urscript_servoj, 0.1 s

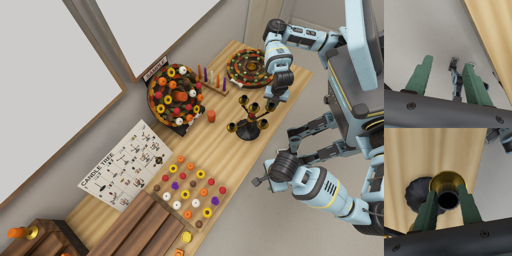R joints 124 26 -92 117 -83 88 -157, 396 -64 176, 0 0 -100, -93 37 0, 29. L joints 127 57 -84 92 -83 105 -137, 519 361 270, 0 0 -100, 10 -99 0, 44. Torso joints 416. Base. Camera 750 533 1113, 8 -46 -88, -99 3 -11
servoj([2.1569, 0.4576, -1.6064, 2.0436, -1.4459, 1.5357, -2.7480]) # right
rq_move(187) # right
servoj([2.2241, 0.9883, -1.4735, 1.6052, -1.4462, 1.8350, -2.3979]) # left
rq_move(152) # left
set_torso([0.416])
set_base([0.000, 0.000, 0.0000])

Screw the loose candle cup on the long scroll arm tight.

servoj([2.1630, 0.4578, -1.6127, 2.0445, -1.4434, 1.5293, -2.3644]) # right
rq_move(255) # right
set_base([0.000, 0.000, -0.0002])
